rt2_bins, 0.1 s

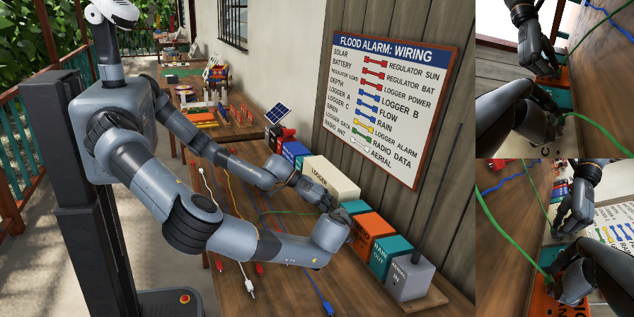R 694 -231 881, 65 10 -75, 9 97 21, 1, tips 15 34 123, 24 58 125, 6 45 64, -14 43 56. L 676 -99 881, 66 5 -75, -36 90 -26, 1, tips 15 -34 123, 24 -58 124, 6 -45 63, -14 -43 56. Base. Camera 290 -891 1499, 10 89 -45, 99 -12 -1

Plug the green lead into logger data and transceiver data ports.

0 126 128 129 128 128 128 255 127 120 130 129 136 130 128 128 128 128 128 128 126 127 129 128 128 128 255 126 136 130 129 121 130 128 128 128 128 128 128 128 128 128
